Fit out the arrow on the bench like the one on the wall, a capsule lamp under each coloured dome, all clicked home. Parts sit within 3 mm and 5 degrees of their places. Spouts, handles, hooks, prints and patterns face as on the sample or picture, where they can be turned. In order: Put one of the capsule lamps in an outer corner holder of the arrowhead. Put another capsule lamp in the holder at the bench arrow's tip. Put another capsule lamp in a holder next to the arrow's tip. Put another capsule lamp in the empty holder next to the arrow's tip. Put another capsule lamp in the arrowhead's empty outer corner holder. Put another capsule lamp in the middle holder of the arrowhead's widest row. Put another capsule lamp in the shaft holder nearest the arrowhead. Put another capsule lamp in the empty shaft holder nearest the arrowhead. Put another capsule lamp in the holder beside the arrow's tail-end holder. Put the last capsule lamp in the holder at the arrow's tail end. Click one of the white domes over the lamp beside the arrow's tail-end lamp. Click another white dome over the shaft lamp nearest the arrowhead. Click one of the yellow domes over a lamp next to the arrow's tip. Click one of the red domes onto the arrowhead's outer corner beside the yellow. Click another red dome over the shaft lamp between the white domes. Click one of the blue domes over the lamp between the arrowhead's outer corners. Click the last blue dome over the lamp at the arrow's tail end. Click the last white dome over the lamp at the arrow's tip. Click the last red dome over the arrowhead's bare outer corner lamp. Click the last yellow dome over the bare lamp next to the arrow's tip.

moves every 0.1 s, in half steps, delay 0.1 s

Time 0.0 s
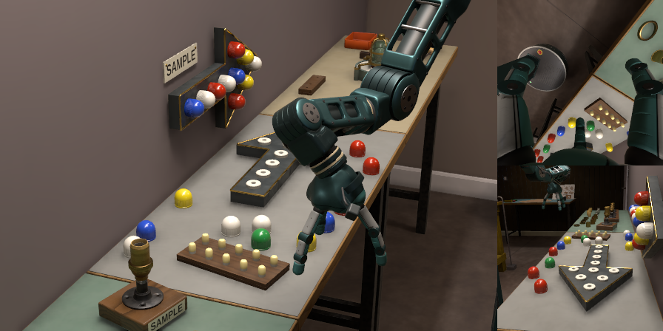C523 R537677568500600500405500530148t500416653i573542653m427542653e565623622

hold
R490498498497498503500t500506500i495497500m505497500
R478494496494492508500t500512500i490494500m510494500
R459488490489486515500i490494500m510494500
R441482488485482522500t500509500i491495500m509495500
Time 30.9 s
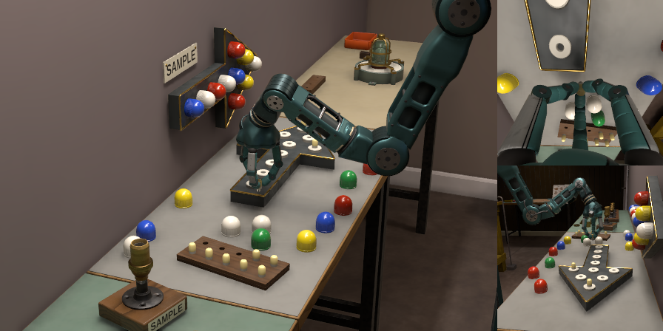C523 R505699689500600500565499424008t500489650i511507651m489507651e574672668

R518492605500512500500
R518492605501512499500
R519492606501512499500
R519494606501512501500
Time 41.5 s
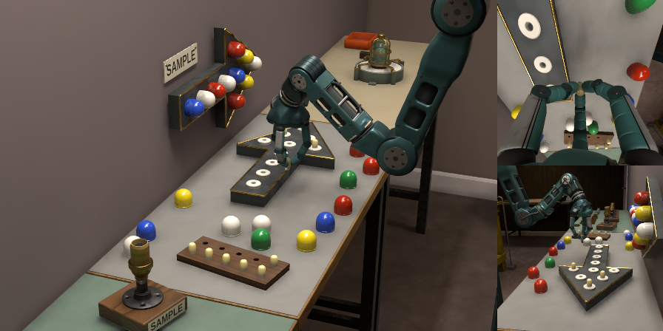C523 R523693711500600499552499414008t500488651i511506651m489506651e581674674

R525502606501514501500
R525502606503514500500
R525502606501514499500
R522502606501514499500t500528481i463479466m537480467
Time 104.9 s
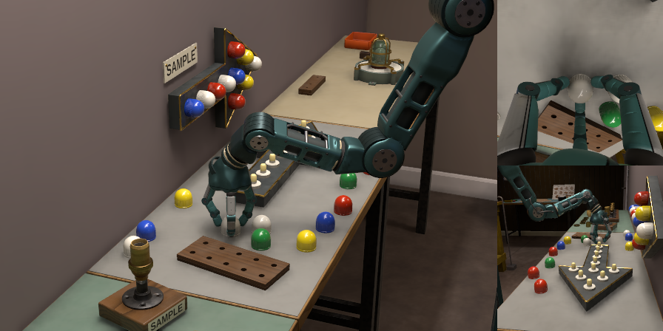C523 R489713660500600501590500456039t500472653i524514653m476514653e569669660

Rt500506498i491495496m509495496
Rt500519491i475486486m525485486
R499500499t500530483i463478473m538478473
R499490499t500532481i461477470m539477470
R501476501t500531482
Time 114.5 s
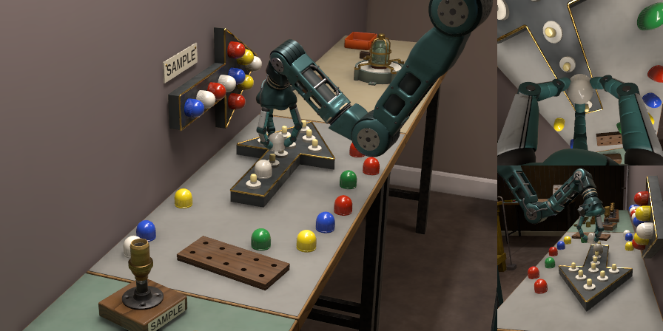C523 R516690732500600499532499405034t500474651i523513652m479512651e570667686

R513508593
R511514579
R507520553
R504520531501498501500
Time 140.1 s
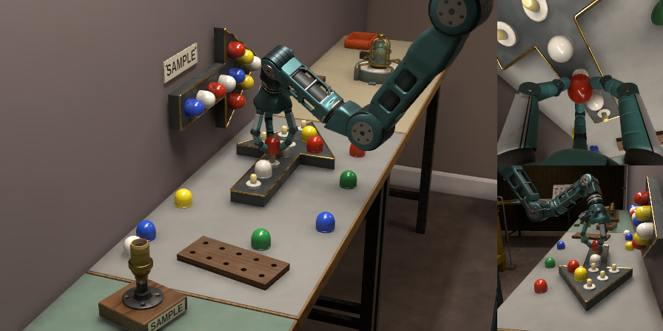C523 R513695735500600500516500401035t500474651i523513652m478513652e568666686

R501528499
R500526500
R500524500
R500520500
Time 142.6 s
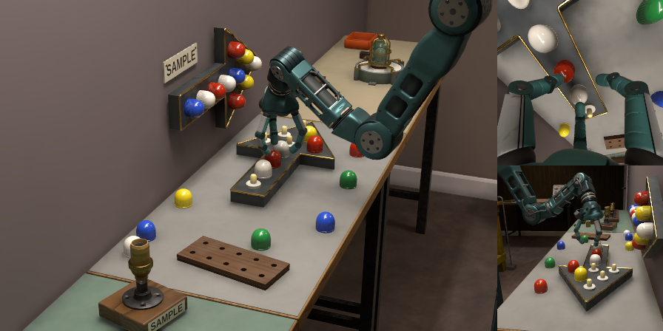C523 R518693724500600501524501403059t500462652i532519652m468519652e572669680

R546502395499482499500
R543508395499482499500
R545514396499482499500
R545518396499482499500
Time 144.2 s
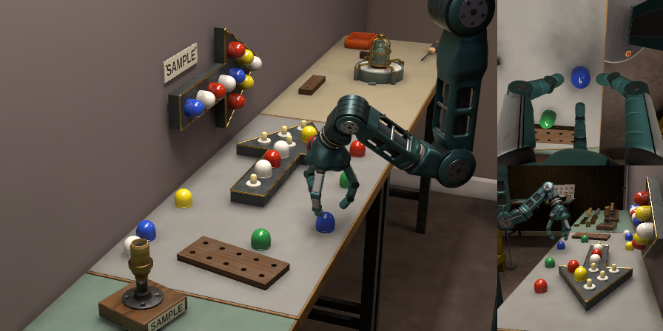C523 R542703666500600500556500417060t500462652i533519652m466519653e608677665

R499534501
R500542500t500504500i496498500m505497500
R500538500t500505500i496498500m505497500
R500530500t500506500i496498500m505497500
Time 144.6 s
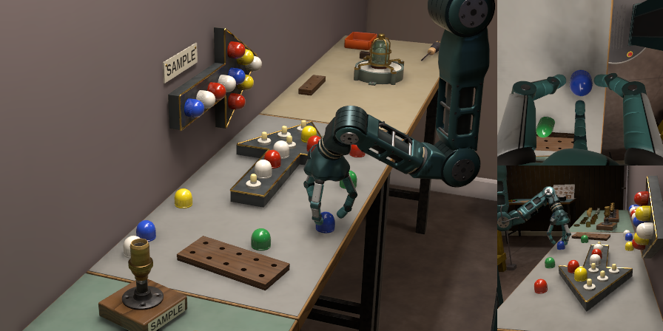C523 R542710666500600500556500417050t500466652i529517652m472516653e611677665

R500518500i496498500m505497500
R500508500t500505500i496498500m505497500
Rt500505500i496498500m505497500
R501502501t500506500i500500501m501500500
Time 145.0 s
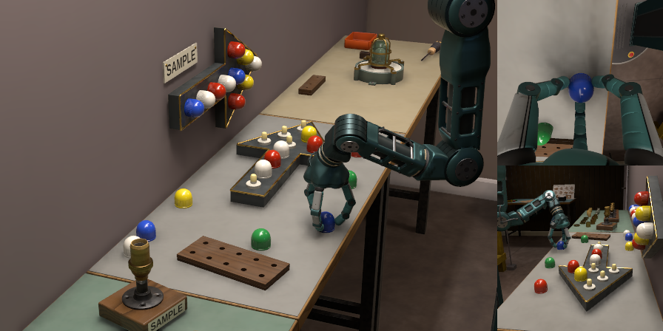C523 R542713666500600500556500417039t500473653i526515653m477514653e612677666

Rt500507497i491495497m509495496
Rt500519491i475486487m525486486
R501500499t500530483i463479474m538478473
R500488500t500532481i461478471m540477469
R500476503t500531482i462478472
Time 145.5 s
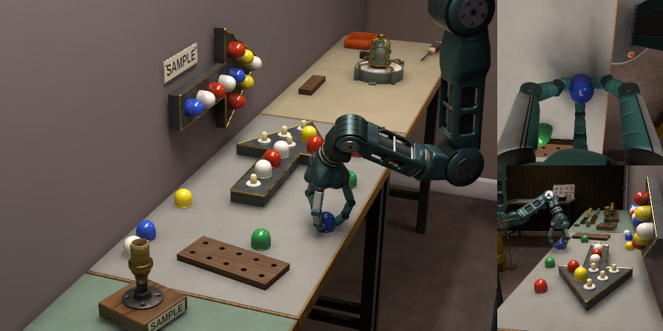C523 R542713666500600500556500417035t500475652i523513651m478513652e612677666

R496468514500506500500
R494466529500512500500
R490466552500518500500i462479473
R487466573501522499500
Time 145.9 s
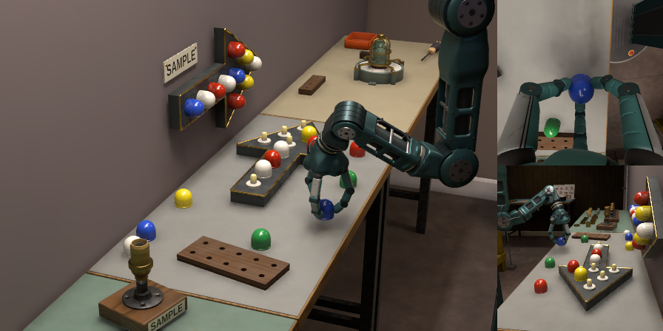C523 R541705672500600500549500413035t500475652i523513651m478513652e608677664

R483468587501524499500
R483470595500526500500
R483474601500526500500
R483478601501526499500
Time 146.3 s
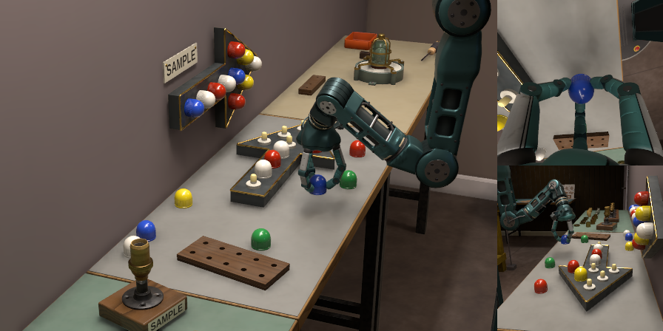C523 R538699689500600499534499406035t500475652i523513651m478513652e600677664

R483480601503528500500
R483482601503528500500
R481484602503528500500
R480484601501526499500
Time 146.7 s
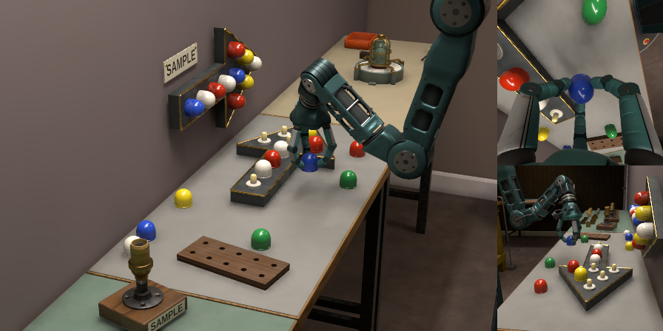C523 R534695714500600500511500401035t500475652i523513651m478513652e585674674

R481486599501526499500
R483488601501528501500i462479473m540478470
R481490602501528501500i462480473m540478470
R481490602503526500500i462480473m540478470
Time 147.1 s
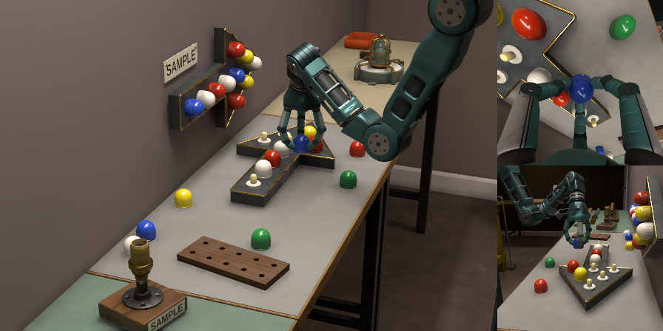C523 R531692734500600499493499400035t500475652i523513651m478513652e576670683

R483494601503526500500i462480473m540478470
R481498599503526500500i462480473m540478470
R483502590500524500500i462480473m540478470
R487506573500520500500i462480473m540478470
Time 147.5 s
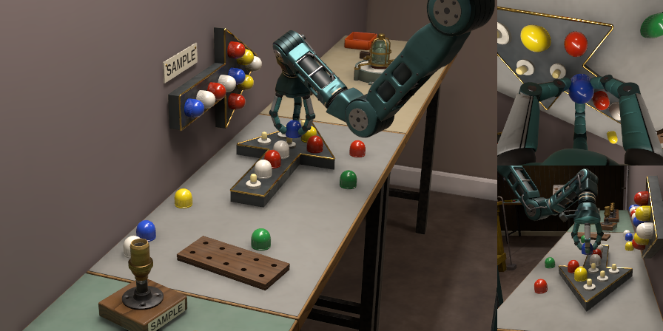C523 R527691755500600499474500403035t500475652i523513651m478513652e568662697

R491514553503516500500i462480473m540478470
R494518532503510500500i461480473m540478470
R498514513501506501500i461480473m540478470
R500506503501502501500i461480473m540478470
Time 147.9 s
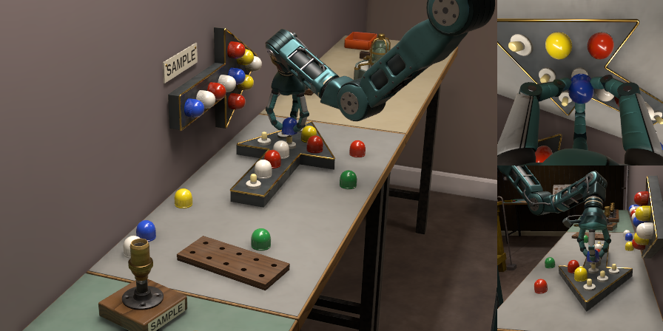C523 R525695766500600499464500407035t500475652i523513651m478513652e564655705

Ri461480473m540478470
R499500499i461480473m540478470
Ri461480473m540478470
Ri461480473m540478470
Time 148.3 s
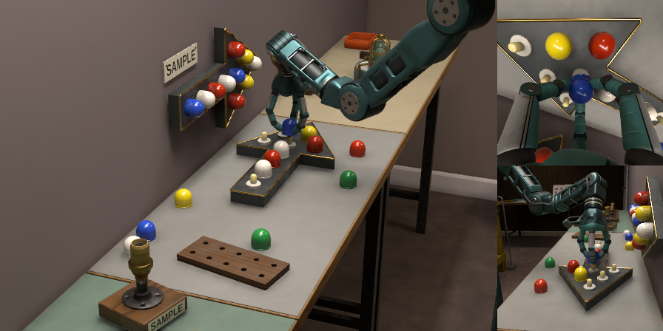C523 R525695766500600500464500407035t500475652i523513651m478513652e564655705

R500502500i461481473m540478470
R500512500i461481473m540478470
R500524500i461481473m540478470
R500528500i461481473m540478470
R500528500i461481473m540478470
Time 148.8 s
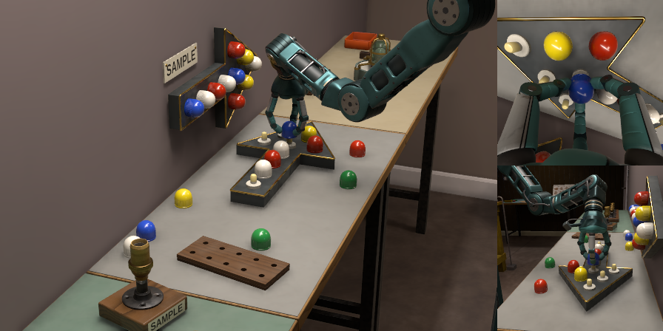C523 R525698766500600500464500407035t500475652i523513651m478513652e564655704

R499526499i461481473m540478470
R499520499i461481473m540478470
R500518500i461481473m540478469
R501520499i461481473m540478469
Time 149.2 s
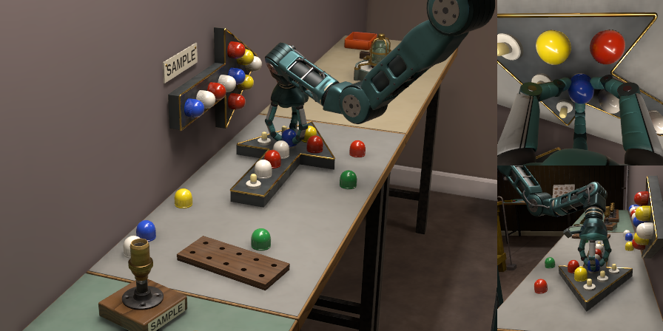C523 R525703766500600500464500407035t500475651i523513651m478513652e565656703

R503524497i461481473m540479469
R503528495i461481473m540479471
R503536495i461481473m540479471
R505542493
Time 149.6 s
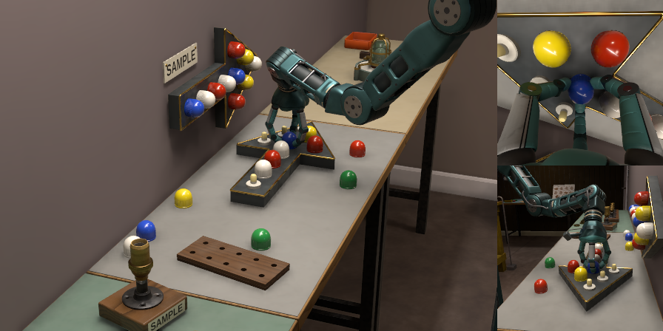C523 R525705766499600501464501407035t500475651i523513651m478513651e565657703

R505542493
hold
hold
R502526496t500516493i479488490m522487489
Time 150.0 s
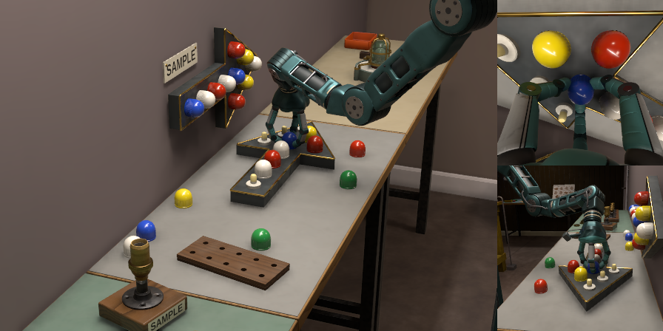C523 R525705766498600502464501407034t500475651i523513650m478513651e565657703

R500512497t500499500i499500500m501500500
R500504500i501500500m500500501
R500498500t500499500m499500500
R499488499t500499500i501500500m499501500
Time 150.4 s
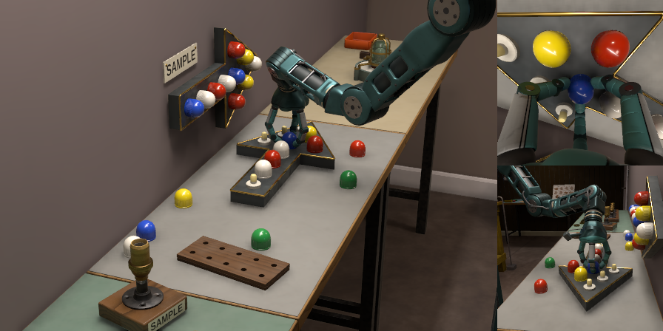C523 R525705766500600500464500407038t500473651i525514651m477513652e565657703

R499474499t500498500m498501500
R499460496500496500500t500491500i508504500m491505499
R497452487500492500500t500490501i508505501m491505500
R488454462500488500500
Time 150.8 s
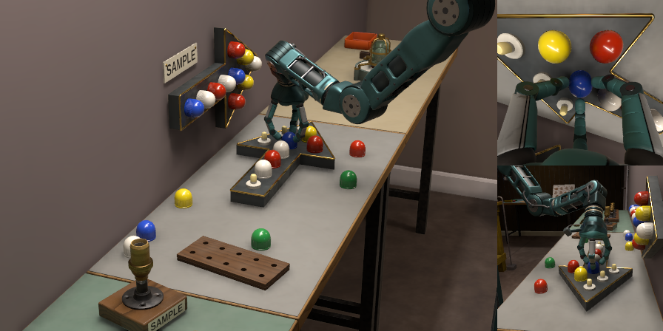C523 R525700765500600500465500406044t500470651i526515651m474515652e565656704

R480458438500486500500
R472466418500484500500
R467472406499484499500
R466478402499482499500
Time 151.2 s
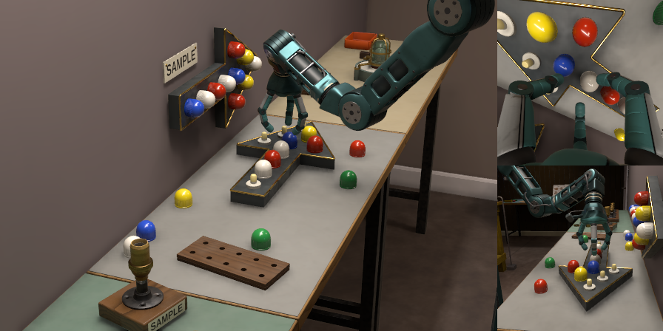C523 R521691754499600501475500403060t500462652i533519652m467519652e564659698

R468482403499482499500
R468486403499482499500
R466490402500482500500
R466492402500482500500
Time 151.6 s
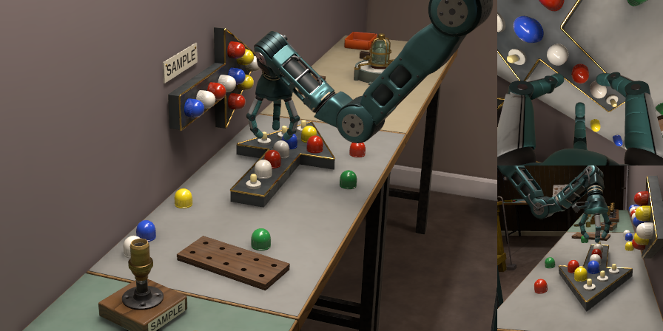C523 R512686730500600501490501401060t500462652i533519652m467519652e561662685

R466496402497484500500
R470500412497486500500
R475504426500486500500
R482508446500490500500
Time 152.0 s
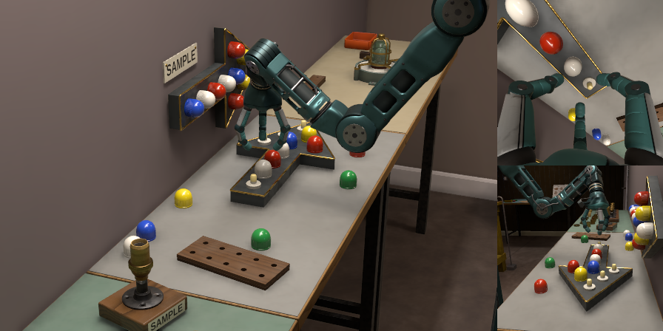C523 R506686711500600500500500400060t500462652i533519652m467519652e559663678

R488510465499494501500
R495508483
hold
hold
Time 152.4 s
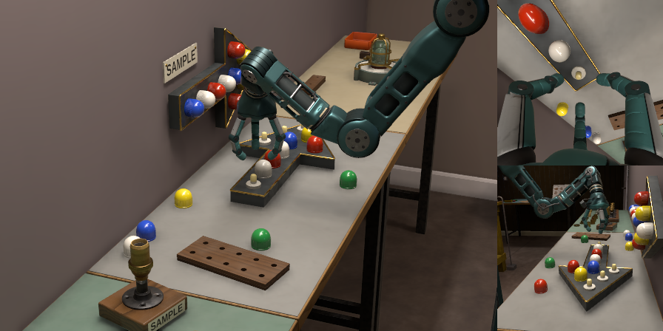C523 R503687703500600500505500400060t500462652i533519652m467519652e560664673

hold
B504500504
B514500517
R497502500 B528501536
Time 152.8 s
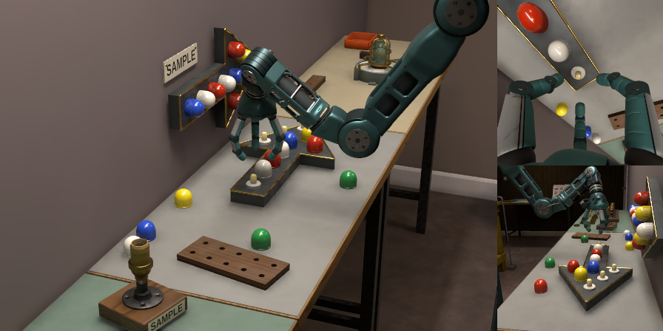C523 R502687702499600500506500400060t500462652i533519652m467519652e557664673

R492504499500498497500 B541502552
R487506498500498497500 B549503560
B552503563
B549503560
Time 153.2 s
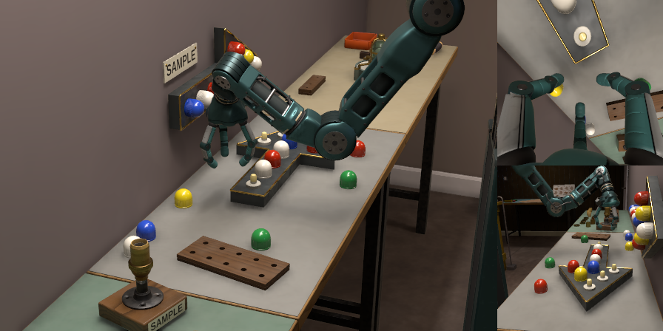C523 R482687689500600500520500402060t500462652i533519652m467519652e542664668

B540502549
B527501533
R507496502 B513500515
R508496506
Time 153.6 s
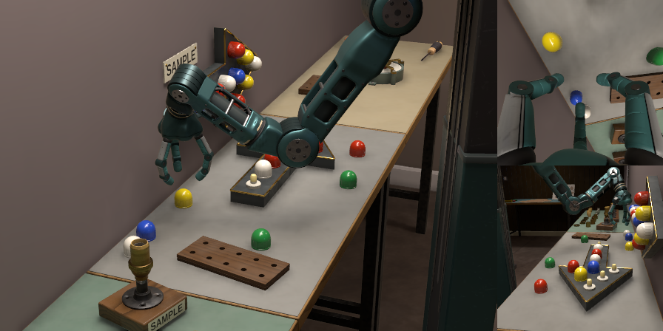C523 R460688670501600500535500406060t500462652i533519652m467519652e523664659

hold
R504498502
hold
hold
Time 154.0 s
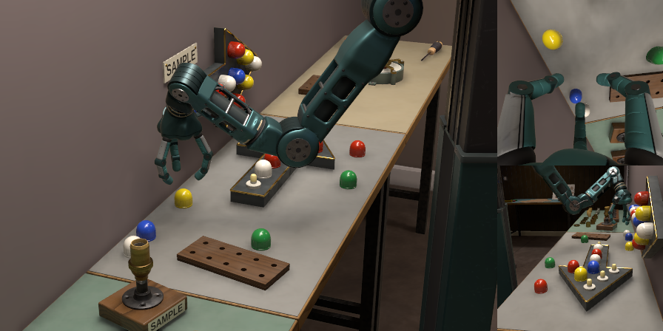C523 R462687671500600500535500406060t500462652i533519652m467519652e524664660

R489506491503502500500
R483510483504504502500
R472516471508504503500
R461524462511506504500
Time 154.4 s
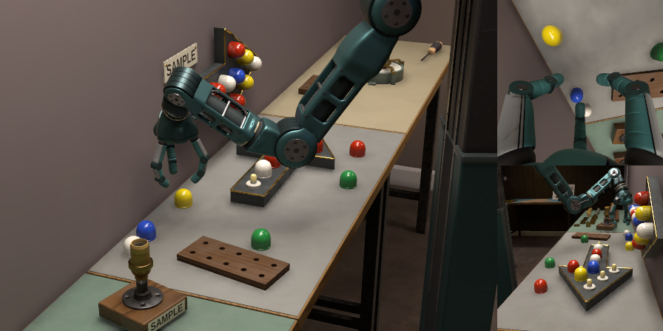C523 R459688670500600502534502406060t500462652i533519652m467519652e523663658

R449532452512508505500
R445538447514510507500
R451538450515508505500
R459536459512506505500
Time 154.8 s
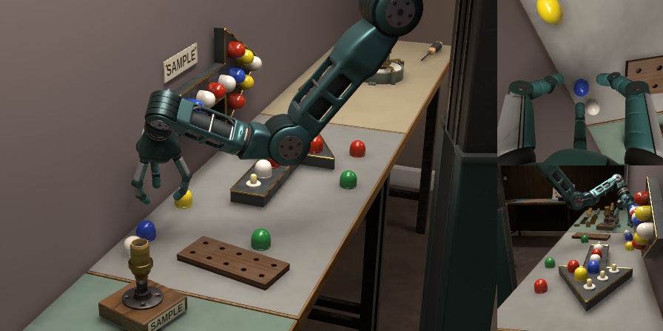C523 R448696659497599513528513405060t500462652i533519652m467519652e515657649

R472532474508506503500
R484526485505504503500
R493516493
R497508497501500501500
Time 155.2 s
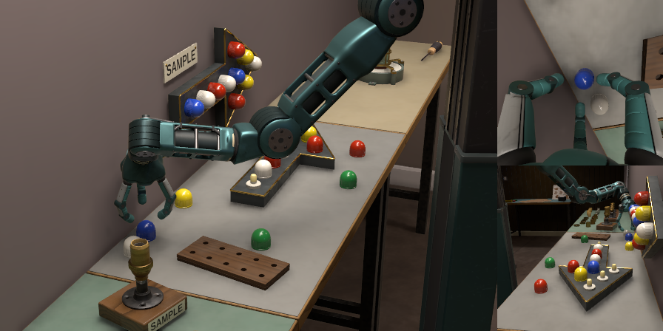C523 R442702654496598519524520405060t500462652i533519652m467519652e512652645

hold
hold
hold
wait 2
R501500501
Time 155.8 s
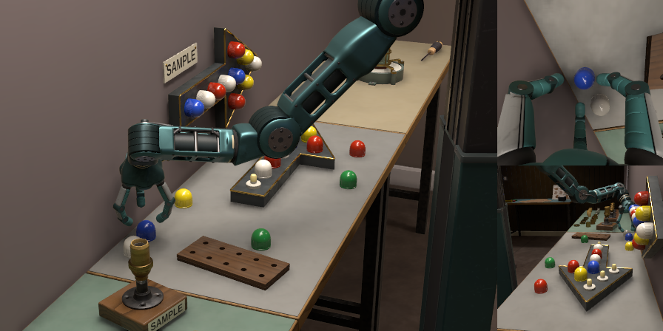C523 R442703654495598520524520405060t500462652i533519652m467519652e512652645

hold
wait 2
R503516503t500505500i496498500m503498500
R505532503
R505538503t500505500
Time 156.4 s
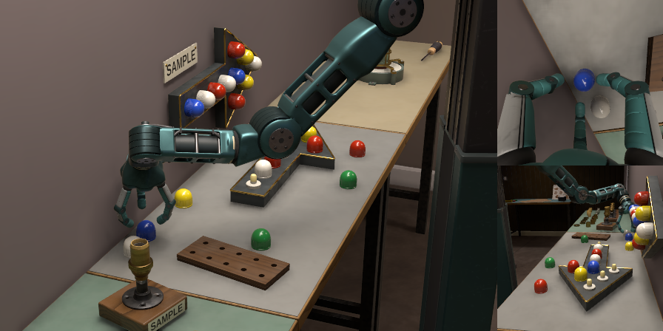C523 R443706654495598520524520405055t500465652i531518652m469518652e513653646

R501534501t500505500i497498500m503498500
R500528500t500505500i497498500m503498500
R500518500t500505500i497498500
R500508500t500505500i497498500m503498500
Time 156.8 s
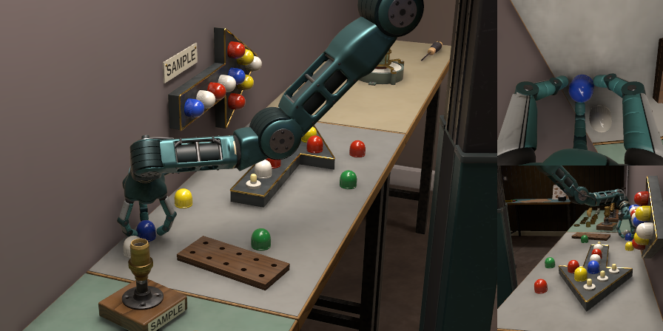C523 R443712655495598520524520405045t500471652i527516652m472516652e513653646

Rt500505500i497498500m503498500
Rt500505500i497498501m503498501
Rt500505500i497498501m503498501
Rt500499500i496498500m499501500
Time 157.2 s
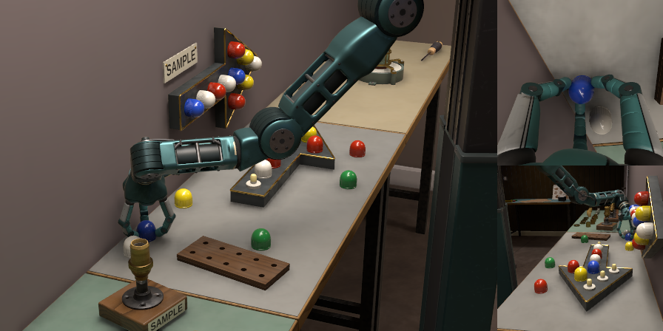C523 R443713655495598520524520405039t500476653i525514653m474515653e513653646

R500498500t500507497i492495496m508495496
R500490500t500520490i477487487m524486487
R503480503t500530484i466480477m536479477
R516478515i467481478
R535482530i467481478
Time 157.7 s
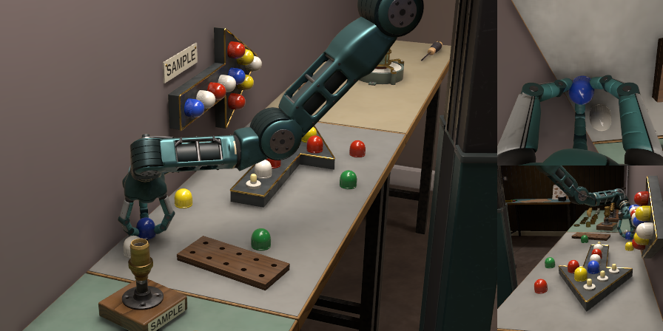C523 R443710655495598520524520405034t500478652i523513652m476514651e515655647

R554480546500498500500t500528484i466480476m535480477
R567476558500496500500t500529483i464479474m537479475
R577476566t500531482i463479473m538478473
R582474569500496500500
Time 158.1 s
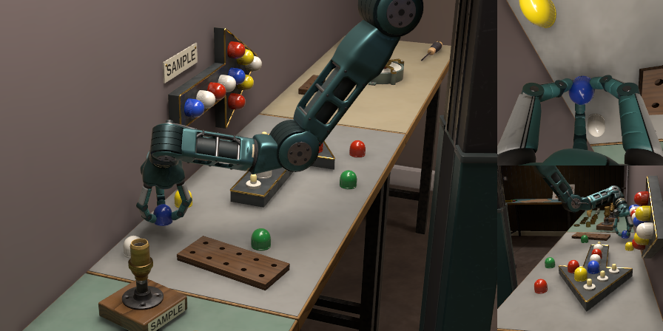C523 R456705665494598519526520405034t500478651i522513651m476514651e528666654

R584474570
R582474572501498499500
R582476572501496499500
R581476570
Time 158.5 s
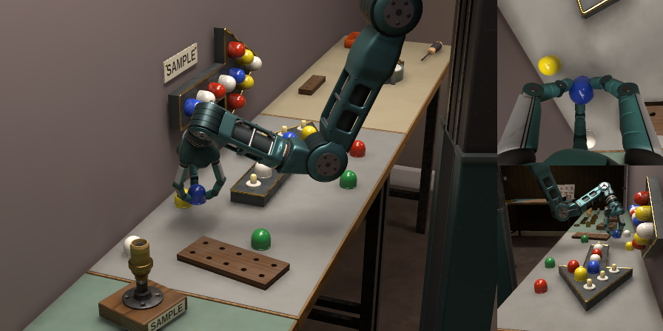C523 R474700681494598519528520406034t500478651i522513651m476514651e545674661

R581476570501498499500
R581478570501498499500
R574484563501496499500
R565490555
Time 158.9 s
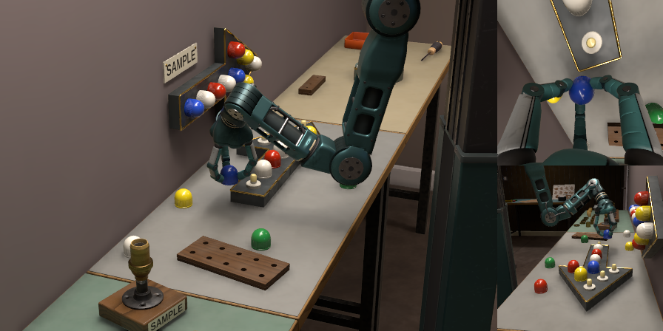C523 R490695694494598519530520407034t500478651i522513651m476514651e555676664

R547496541500498500500
R532504527
R515506514t500530482i462479472
R504506504501500499500
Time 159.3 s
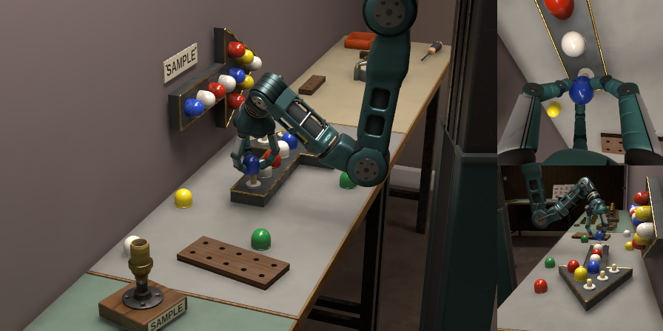C523 R501695703493598518532520407034t500478651i522513651m476514651e565677665

hold
hold
hold
R503510500
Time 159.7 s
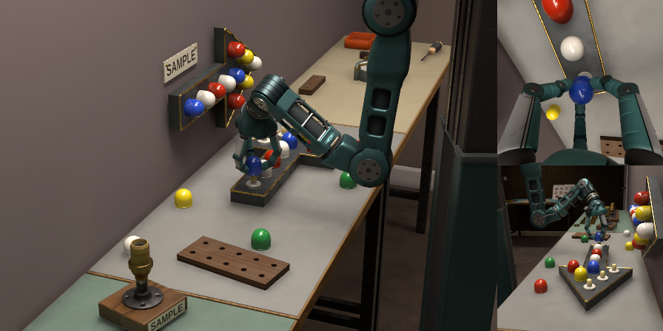C523 R501695704494598519532520407034t500478651i522513651m476514651e565677665

R504522502
R503528503
R501526501
R500522500
